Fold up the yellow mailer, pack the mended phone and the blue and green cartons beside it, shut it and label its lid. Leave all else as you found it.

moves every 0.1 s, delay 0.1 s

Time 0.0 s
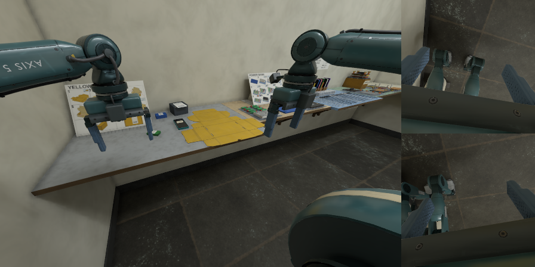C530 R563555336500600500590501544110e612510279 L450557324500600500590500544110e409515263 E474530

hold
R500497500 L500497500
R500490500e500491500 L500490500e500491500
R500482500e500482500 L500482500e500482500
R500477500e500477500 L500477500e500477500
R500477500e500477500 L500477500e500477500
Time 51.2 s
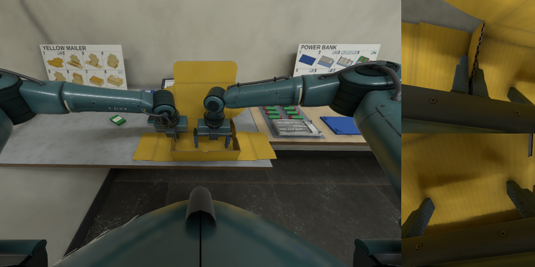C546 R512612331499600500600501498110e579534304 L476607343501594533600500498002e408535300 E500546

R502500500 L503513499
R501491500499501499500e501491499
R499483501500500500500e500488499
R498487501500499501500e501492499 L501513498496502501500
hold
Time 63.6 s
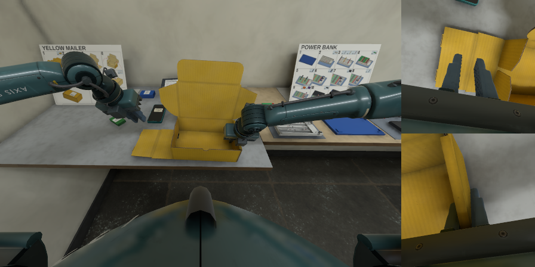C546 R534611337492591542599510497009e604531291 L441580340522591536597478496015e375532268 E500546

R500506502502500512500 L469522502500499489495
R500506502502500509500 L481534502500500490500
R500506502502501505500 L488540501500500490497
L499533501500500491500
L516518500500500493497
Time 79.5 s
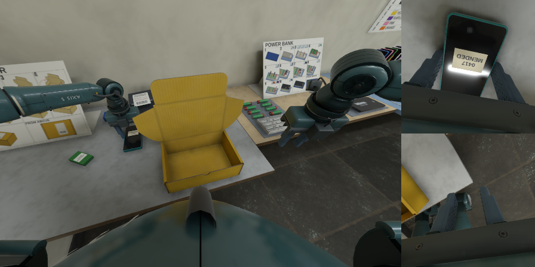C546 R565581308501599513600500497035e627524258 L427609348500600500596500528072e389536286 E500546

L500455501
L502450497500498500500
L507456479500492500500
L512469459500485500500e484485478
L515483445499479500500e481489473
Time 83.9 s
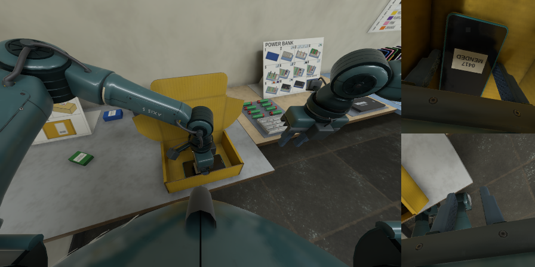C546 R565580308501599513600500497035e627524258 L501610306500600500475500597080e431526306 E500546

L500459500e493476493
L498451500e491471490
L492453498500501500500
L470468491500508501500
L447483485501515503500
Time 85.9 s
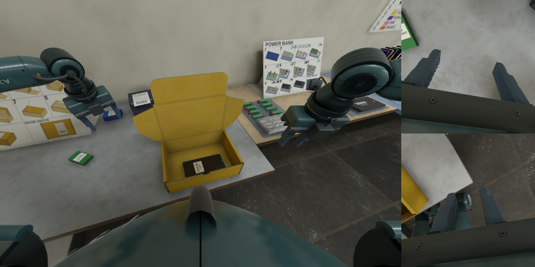C546 R565580308501599514600500497035e627524258 L411585346489597521578495563080e378526270 E500546

L464504562503519505500
L465504561503519505500
L466505558503518504500
L472515548503514504500
L479525536502510504500
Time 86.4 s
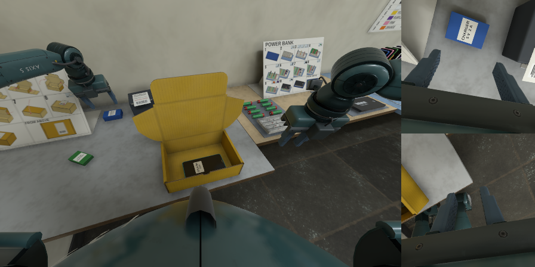C546 R565580308501599514600500497035e627524258 L394588376491596528594498535080e390530286 E500546

L488520521502506503500
L495509508
hold
hold
L500501501500500500500
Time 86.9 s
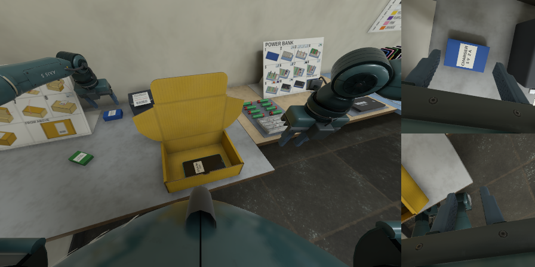C546 R565580308501599514600500497035e627524258 L391593381491595530595500530080e394534290 E500546

hold
L500506501500500500524
L499519502
L499529502
L499530501
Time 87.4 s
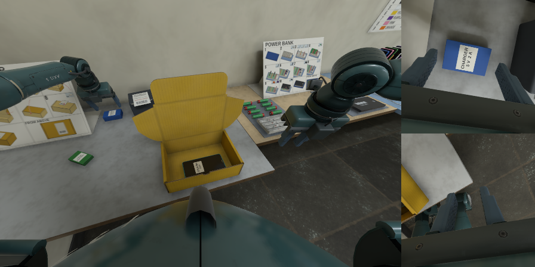C546 R565580308501599513600500497035e627524258 L390602382491595529595500530102e395538291 E500546

L500524500
L500518500
L500511501
L500505500
hold
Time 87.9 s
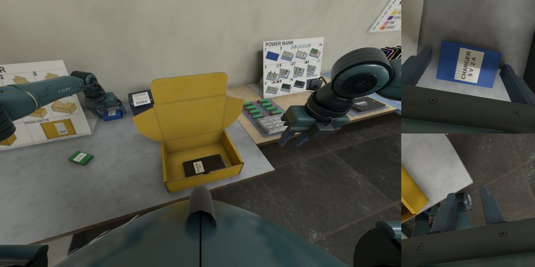C546 R565580308501599514600500497035e627524258 L390609382491595530595500530104e396542292 E500546

hold
hold
L500500500500500500495
hold
L500500500500500500495
hold
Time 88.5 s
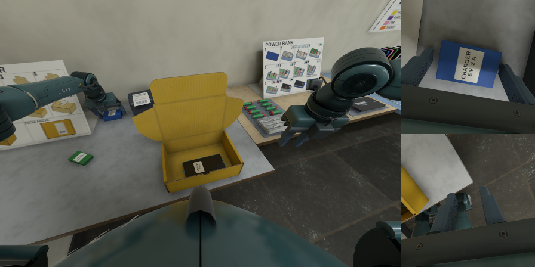C546 R565580308501599514600500497035e627524258 L390609382491595530595500530094e396542292 E500546

L500500500500500500495
hold
L500500500500500500495
hold
L500500500500500500495
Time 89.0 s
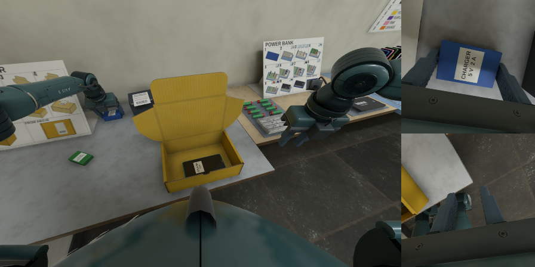C546 R565580308501599514600500497035e627524258 L390609382491595530595500530084e396542292 E500546

hold
L500500500500500500495
hold
L500500500500500500495
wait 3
L500484500e499490499
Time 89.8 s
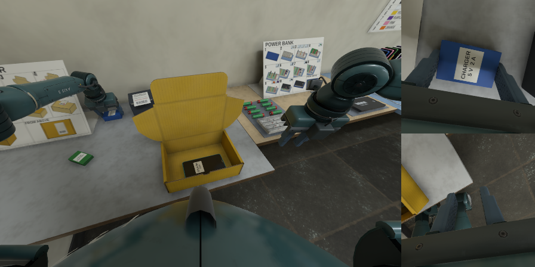C546 R565580308501599514600500497035e627524258 L390609382491595530595500530078e396542292 E500546

L500467500e498480499
L500452499
L502449495
L506461480
L511478463
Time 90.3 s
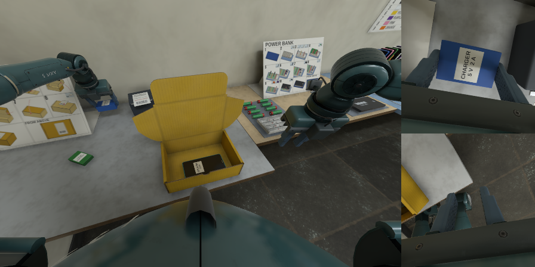C546 R565580308501599513600500497035e627524258 L391587378491595530595500530078e391530287 E500546

L514489451
L518494443499501499500
L520497437
L521498434
L521498432
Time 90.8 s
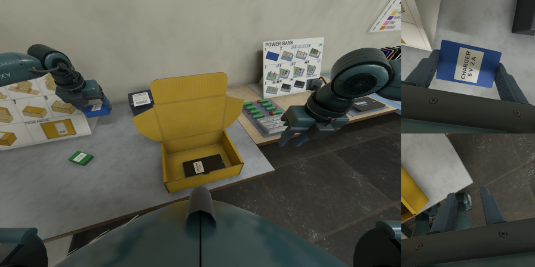C546 R565580308501599513600500497035e627524258 L399583351491595530596500529078e373529263 E500546

L521498432499501499500
L523498433
L527498435
L536499442499501500500
L549500456e502493505
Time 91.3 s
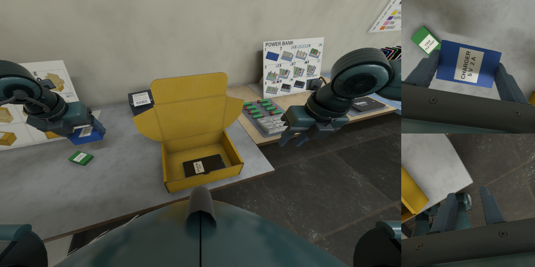C546 R565580308501599513600500497035e627524258 L412582316491595531596500528078e366536243 E500546

L560501472e510475534
L566502491
L569504505499501500500
L571504512
L570504515
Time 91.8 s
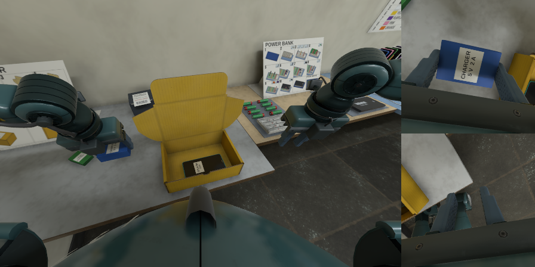C546 R565580308501599513600500497035e627524258 L444583308490595530596501527078e381520273 E500546

L571504517500501498500e562481559
L571504517e567486550
L571503517500501499500e569493542
L561503514e559500531
L535502508e533501515
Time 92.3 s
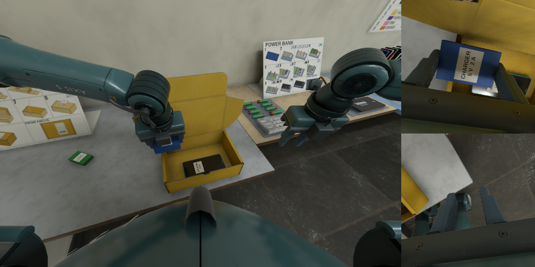C546 R565580308501599513600500497035e627524258 L483585317491595530597501526078e415514298 E500546

L511501502
hold
hold
hold
L501515502500501500500
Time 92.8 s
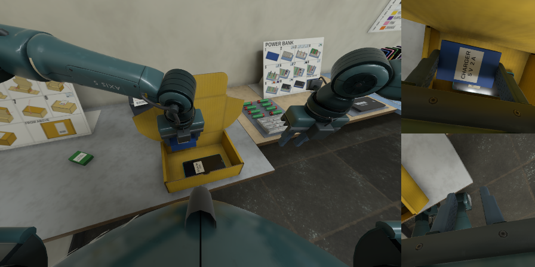C546 R565580308501599514600500497035e627524258 L486585317492595530597500526078e418514299 E500546

L500530503
L499537504
L499534504
L499530504
L499525505
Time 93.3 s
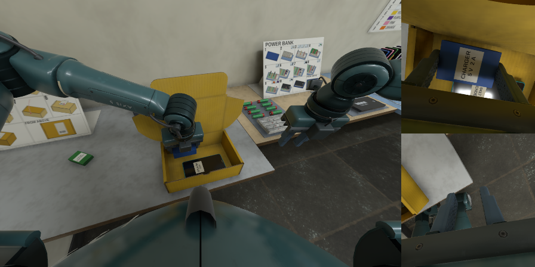C546 R565580308501599514600500497035e627524258 L486600319492595530597500525078e420524303 E500546

L499519503
L500513501
L500507500
hold
hold
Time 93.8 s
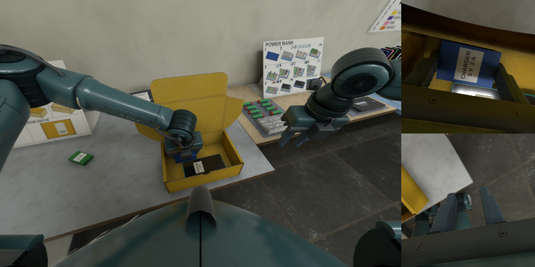C546 R565580308501599514600500497035e627524258 L486608320492595531597500525078e421527304 E500546

L500501500499500500510
L500500500
L500499500
L500495500
L500479498
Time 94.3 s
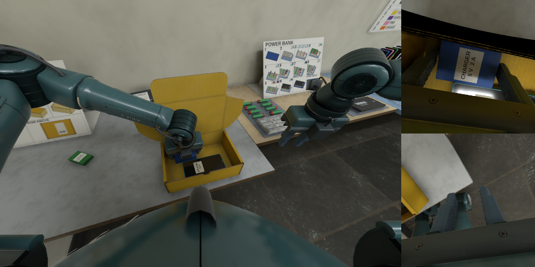C546 R565580308501599513600500497035e627524258 L486608320492595530597500525088e420527303 E500546

L501461496e495476493
L501452494e494470490
L497454493500498500500e492473489
L482469489500487500500e485482488
L465485484500475500500e478489486
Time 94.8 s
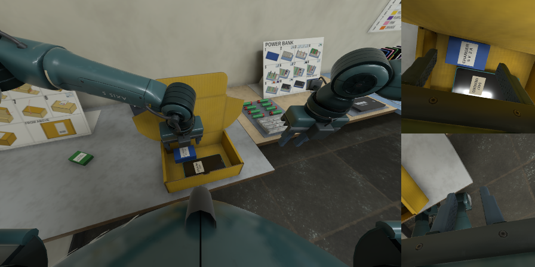C546 R565580308501599514600500497035e627524258 L484587317491595530596500528088e416515298 E500546

L455494481500469500500
L453496480500467500500
L452497479499466500500
L452497479499467501500
L452498479499467501500e467501475
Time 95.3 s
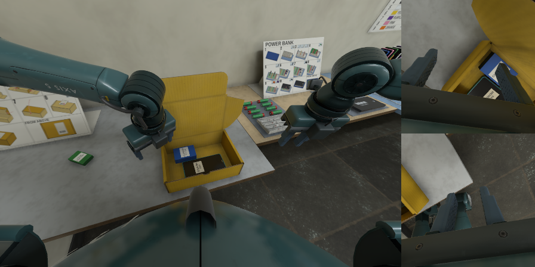C546 R565580308500599514600500497035e627524258 L460584307477595520564499576088e398513288 E500546

L453498480500466501500e466501471
L453498483500466501500
L455499486499467501500
L455500492499467500500
L456501497500467500500
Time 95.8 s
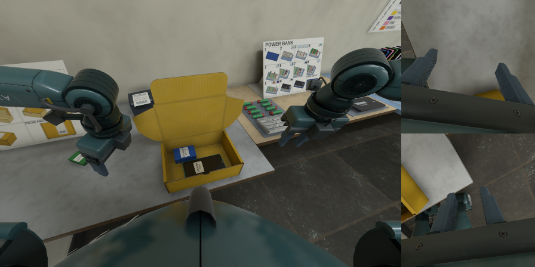C546 R565580308500599513600500497035e627524258 L433583298470595500502500600088e380518271 E500546

L456501502500467501500
L457502507500467501500
L458504512500467501500e489511481
L459505516500467501500e493507487
L460505521500467501500
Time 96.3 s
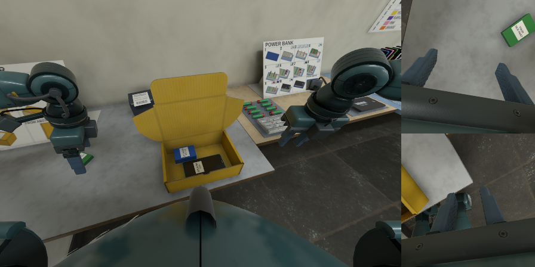C546 R565580308501599514600500497035e627524258 L412584302474595484448500586088e372526259 E500546

L460506524500467501500
L460507525500467501500
L461508525500469501500
L470517520500476501500
L480525513501484501500
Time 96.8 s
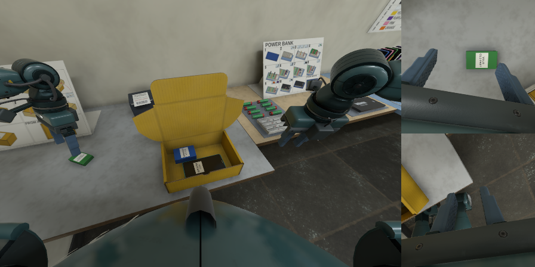C546 R565580308501599514600500497035e627524258 L392588314488595471409501541088e372529261 E500546

L490519507501492501500
hold
hold
hold
L499514502500500500508
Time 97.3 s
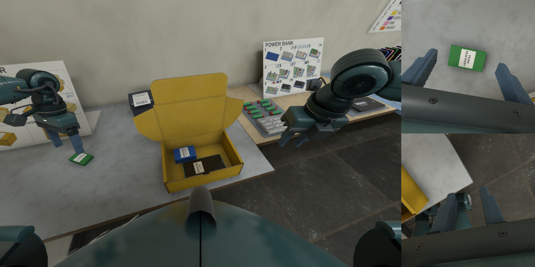C546 R565580308501599514600500497035e627524258 L388594316490595470405500531088e372530262 E500546

L497527504
L498531502500500500500
L499527501
L500520500
L500514500
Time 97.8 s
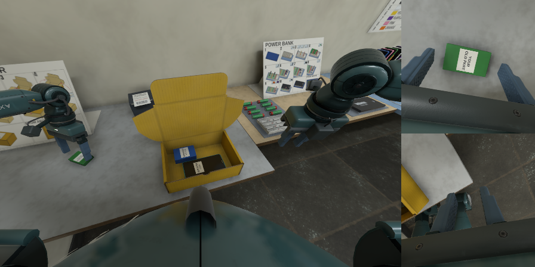C546 R565580308501599514600500497035e627524258 L387608318490595470405500531096e373534265 E500546

L500508500
hold
hold
hold
L500499500500500500495
hold
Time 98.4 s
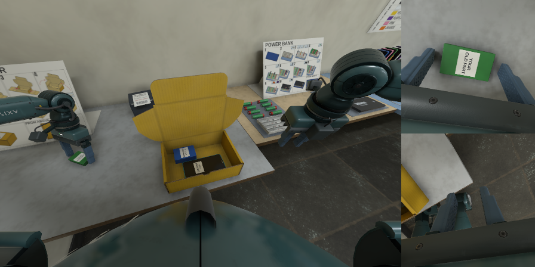C546 R565580308501599514600500497035e627524258 L387610318490595470405500531091e373534265 E500546

L500500500500500500495
hold
L500500500500500500495
hold
L500500500500500500495
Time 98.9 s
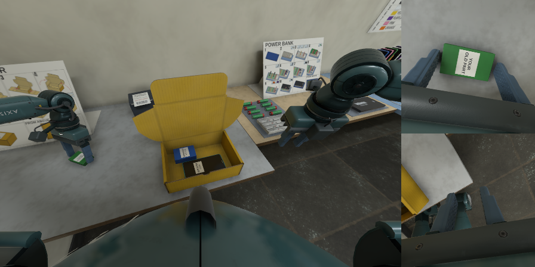C546 R565580308501599514600500497035e627524258 L387610318490595470405500531081e373534265 E500546

hold
L500500500500500500495
hold
L500500500500500500495
hold
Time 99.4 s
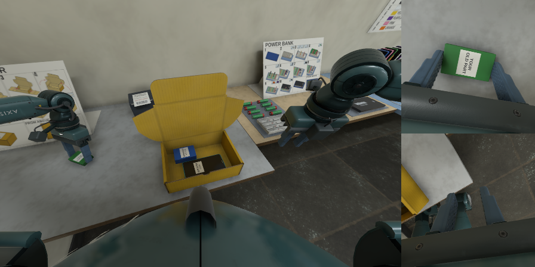C546 R565580308501599514600500497035e627524258 L387610318490595470405500531071e373534265 E500546

hold
hold
L500500500500500500495
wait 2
L500485500
L501467500
L502453500
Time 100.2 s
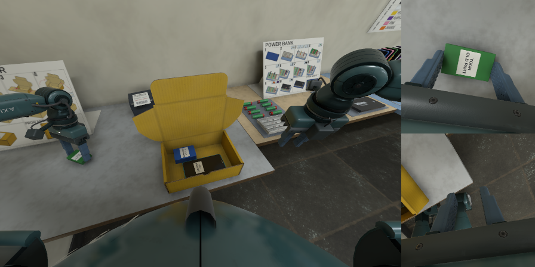C546 R565580308501599513600500497035e627524258 L387603318490595471405500531070e373533263 E500546

L504449497500502500500
L518459488499512500500
L533474478499523500500
L544486471499531500500
L550492469499534499500
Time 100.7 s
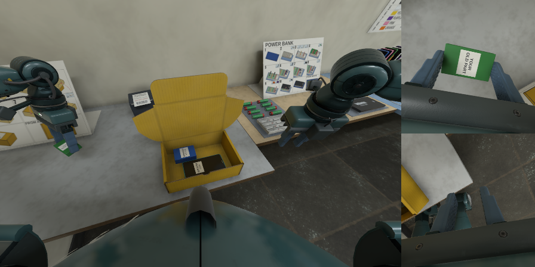C546 R565580308501599513600500497035e627524258 L400585309482595475418499558070e371529259 E500546

L553496471499535499500e504491506
L553497475499535499500
L554498481499535500500
L556499489499535499500
L557500498499535499500e532479542
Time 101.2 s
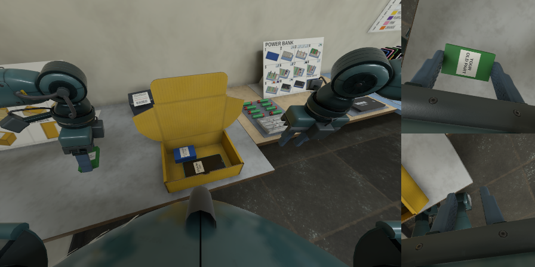C546 R565580308501599514600500497035e627524258 L431582298469595493476500597070e378522269 E500546

L559501505500535499500e539480545
L560502513500535499500e546485546
L561504519499536499500e550490543
L562505523499536499500e552494538
L563505524500536499500e552498533
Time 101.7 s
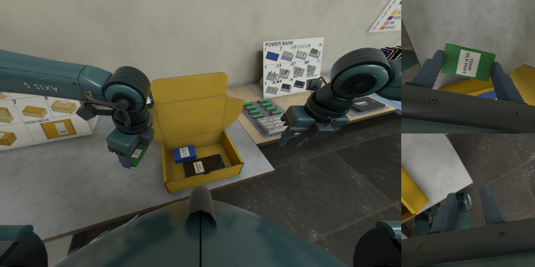C546 R565580308501599513600500497035e627524258 L463583306470595512540501592070e403514292 E500546

L563504525500535499500e550502528
L564504525500535498500e548503522
L564504524500536498500
L564505524500536499500
L564505524500536499500
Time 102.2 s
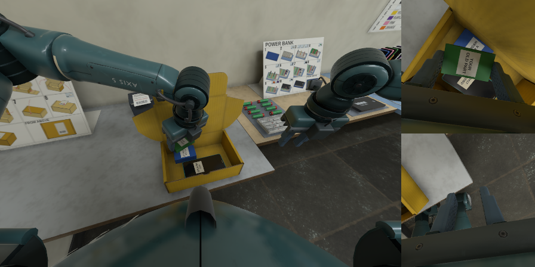C546 R565580308501599513600500497035e627524258 L493585317483595526584501554070e429516303 E500546

L560504522500534499500
L539503513501522499500
L516501505
hold
hold
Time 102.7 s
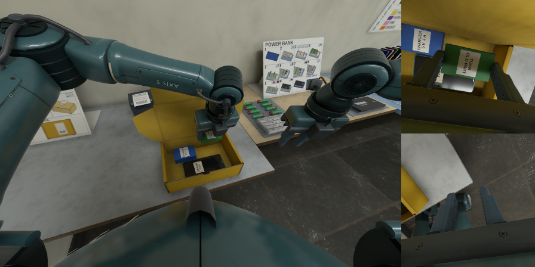C546 R565580308501599514600500497035e627524258 L509585323492595530597500525070e440519305 E500546

L500501500
hold
L500501500
L500501500
L500501500
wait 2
L500515501
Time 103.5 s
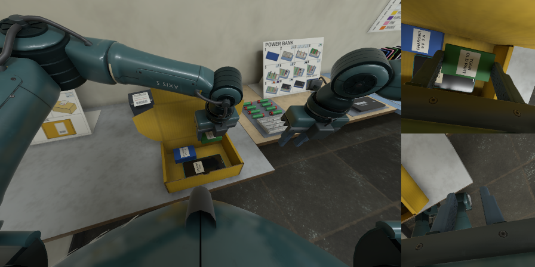C546 R565580308501599514600500497035e627524258 L509586323492595530597500525070e440520305 E500546

L499530503
L499536504
L499534504
L498530504
L498525505
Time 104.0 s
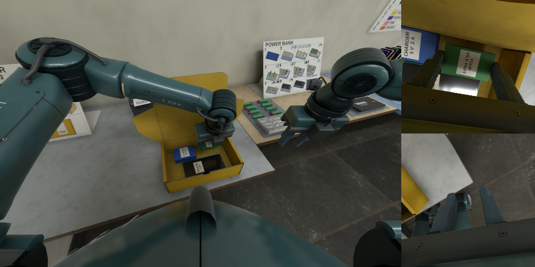C546 R565580308501599514600500497035e627524258 L509601325492595530597500525070e441529307 E500546

L499519504
L500514501
L500507500
hold
L500502500
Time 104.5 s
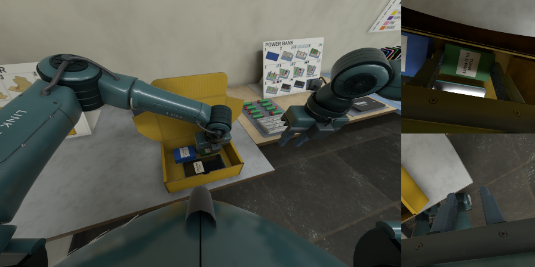C546 R565580308501599514600500497035e627524258 L508609326492595531597500525070e442532308 E500546

hold
R499499503501498501505 L500502500499500500510
R493493515505488506500 L500501500
R487486527510478511500
R484483532513473513500 L500498500
R484482533514472513500 L500495500
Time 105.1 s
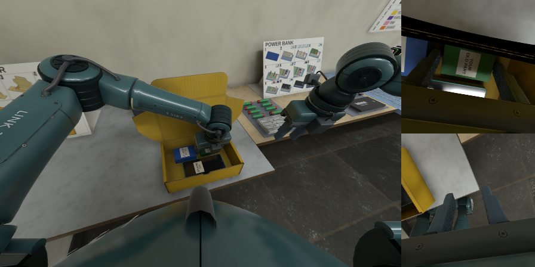C546 R562576316486597522598510520040e628526256 L508609326492595530597500525080e442532307 E500546

R483481533514472513500 L500478498e499485498
R483481532514472514500 L501460496e497475496
R483481531514471514500 L500451494e495471494
R484481530514471513500 L495454491499497499500
R483480530514472513500 L474469483496488495500
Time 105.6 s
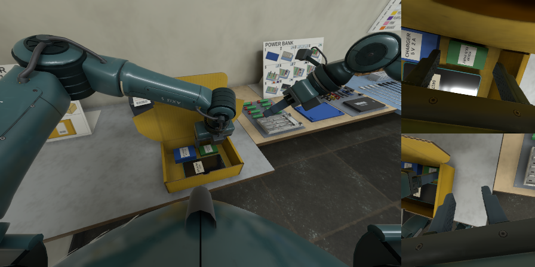C546 R552565335446579528566519573040e627529260 L508590323493595529596499527080e438521305 E500546

R483480529514472514500 L452485473493478491500
R483480529515471514500e485504528 L441494468491474488500
R485480528515471514500e480507534 L440496468490473488500
R485479527514472513500e474508538 L439497468490473488500
R486482525513474513500e470511538 L439497468490473488500
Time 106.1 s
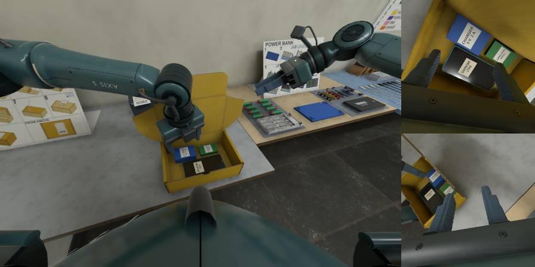C546 R545556349420559512521509597040e618533277 L482585310501599515577489562080e402522294 E500546

R491488515509484508500e479509525 L440497468489472488500
R498496505504494503500 L441495471489472488500
R501499500 L443493483489471488500
L447492499489470487500
L455489521489470487500
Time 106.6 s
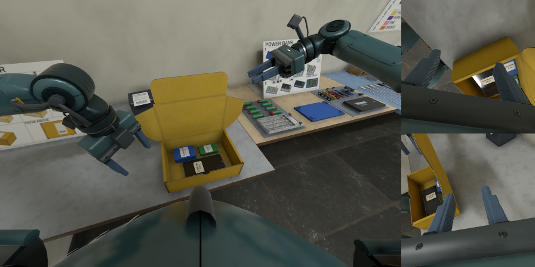C546 R542551354413550501501500600040e613535283 L450581298521598502533491594080e371533259 E500546

L464488535490472488500
L479492527494483493500
L492498510498494498500
L499500501
hold
